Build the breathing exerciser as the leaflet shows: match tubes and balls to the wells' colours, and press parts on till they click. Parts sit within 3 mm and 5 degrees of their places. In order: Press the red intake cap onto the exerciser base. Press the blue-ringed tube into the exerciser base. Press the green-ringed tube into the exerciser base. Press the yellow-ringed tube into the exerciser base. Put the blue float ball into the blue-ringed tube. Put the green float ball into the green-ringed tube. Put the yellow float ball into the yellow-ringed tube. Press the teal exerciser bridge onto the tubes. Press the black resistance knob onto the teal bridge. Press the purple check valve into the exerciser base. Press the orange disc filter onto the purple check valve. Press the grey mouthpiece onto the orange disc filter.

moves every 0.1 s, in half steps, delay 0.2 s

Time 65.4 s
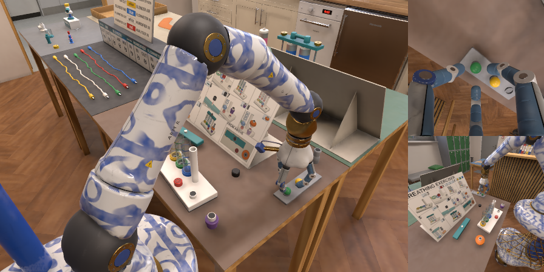C538 R555649389500600500567500574041t500471646i525514647m475514646e496537359

R502532499t500503499i495497498m504498498
R502520499t500501500i499499500m501499500
Rt500502500i497498499m503498499
Rt500504499i494497498m506497498
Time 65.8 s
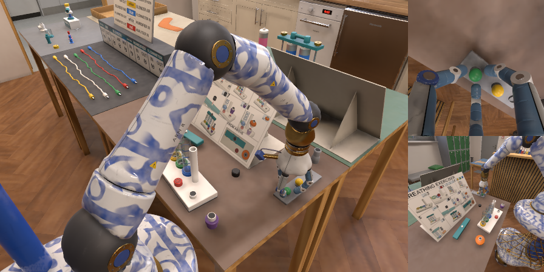C538 R556656389500600500567500574030t500476646i519511646m480512646e499541361

Rt500501501i499500501m500500501
Rt500503501i498499501m502499501
Rt500503501i499499502
Rt500505500i496498500m503498501
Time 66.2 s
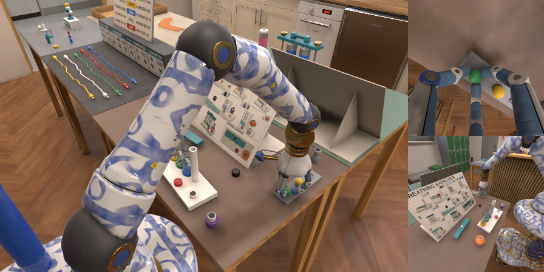C538 R556657389500600500567500574025t500478646i517510646m482510645e499541361

Rt500505500i496497500m503498501
Rt500500499i499499500m504498500
Rt500503498i497498498m503498498
Rt500506497i492495496m507496496
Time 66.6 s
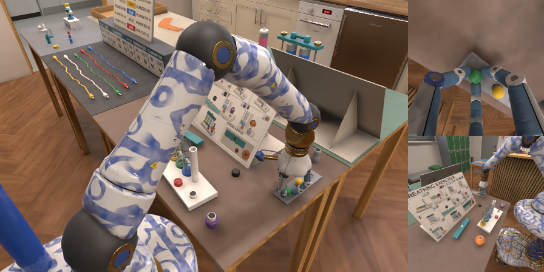C538 R556656389500600500567500574020t500482647i515509647m484509647e499541361

Rt500505498i494496496m504498497
Ri494497498
Rt500504499
Ri495497498
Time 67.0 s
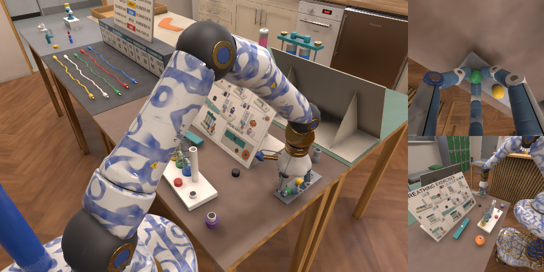C538 R556656389500600500567500574019t500482646i515509647m485509646e499541361

hold
R500496500
R498482501
R493468502
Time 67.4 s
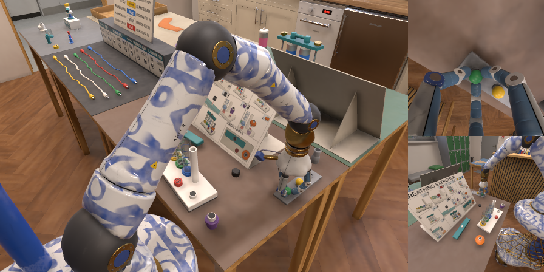C538 R556656389500600500567500574019t500482647i515509647m484509646e499541361

R480464507
R463464515
R443458527
R429450533
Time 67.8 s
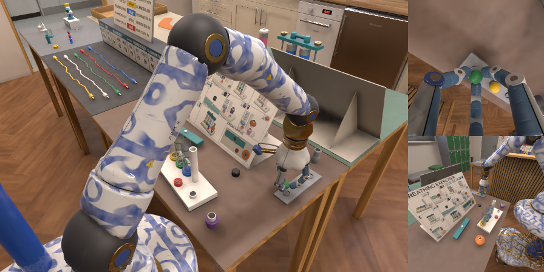C538 R553650390500600500567500574019t500482647i515509647m484509646e496538360

R421442535i495496497m505497498
R419440535t500505498i494495497
R421442535i493495496m506496497
R421442535t500506497
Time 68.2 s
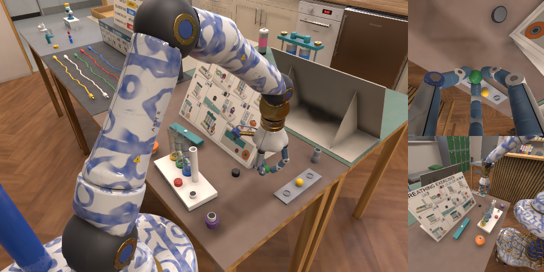C538 R538639397501600500567499574019t500482647i514509647m484509646e485530358

R419442535
R419442533
R418448530
R411454531
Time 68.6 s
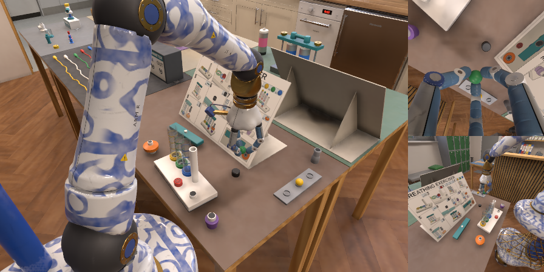C538 R521627404501600500567499574019t500482646i514509647m484509646e473523353

R408462530
R405470531e462490486
R401480530e463494492
R401486530t500504499i496496498m504498499
